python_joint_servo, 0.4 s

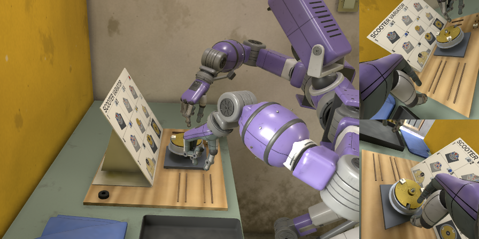R joints 136 51 -89 116 89 -59 15, 513 -78 128, 1 1 -100, 61 79 1, 19, tips 14 23 125, 16 71 126, 6 44 74, -10 40 66. L joints 131 79 -77 125 93 -67 13, 471 239 150, 0 0 -100, -82 57 0, 11, tips 15 -28 124, 15 -65 125, 7 -43 74, -10 -40 66. Torso joints 250. Base. Camera 441 1114 657, 9 -91 -40, -99 -11 2
right.servo_j([2.371, 0.897, -1.547, 2.024, 1.559, -1.021, 0.263])
right.gripper.move(0.019)
right.move_thumb(0.014, 0.023, 0.125)
right.move_index(0.016, 0.071, 0.126)
right.move_middle(0.006, 0.044, 0.074)
right.move_ring(-0.010, 0.040, 0.066)
left.servo_j([2.293, 1.386, -1.345, 2.178, 1.618, -1.175, 0.220])
left.gripper.move(0.011)
left.move_thumb(0.015, -0.028, 0.124)
left.move_index(0.015, -0.065, 0.125)
left.move_middle(0.007, -0.043, 0.074)
left.move_ring(-0.010, -0.040, 0.066)
torso.move(0.250)
base.move(0.000, 0.000, 0.000)

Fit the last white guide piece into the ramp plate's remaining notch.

right.servo_j([2.369, 1.012, -1.582, 2.236, 1.311, -1.090, 0.692])
right.move_thumb(0.014, 0.024, 0.125)
right.move_index(0.015, 0.072, 0.126)
left.servo_j([2.293, 1.386, -1.345, 2.179, 1.617, -1.176, 0.221])
